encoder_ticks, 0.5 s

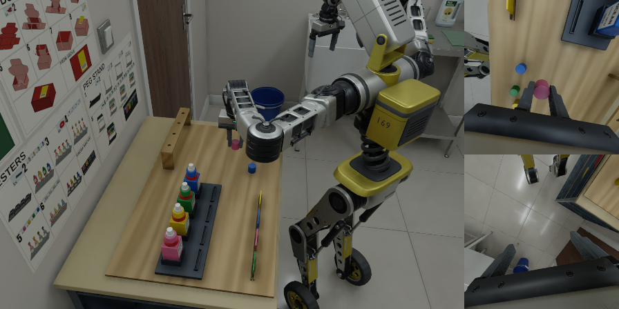R joints 132 32 -109 103 -55 87 -115, 389 -109 295, 0 0 -100, 0 100 0, 110. L joints 76 107 -77 132 93 -86 -17, 253 403 129, 0 -1 -100, 68 73 0, 28. Torso joints 441. Base. Camera -541 986 899, 62 -45 -64, -57 -82 2
3548,2409,806,3223,1422,3042,735,110,2908,3262,1168,3555,3101,1067,1854,28,441,0,0,2048

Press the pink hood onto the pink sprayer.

3548,2409,806,3222,1422,3042,735,110,2916,3485,1165,3389,3161,1049,1688,15,441,0,0,2048
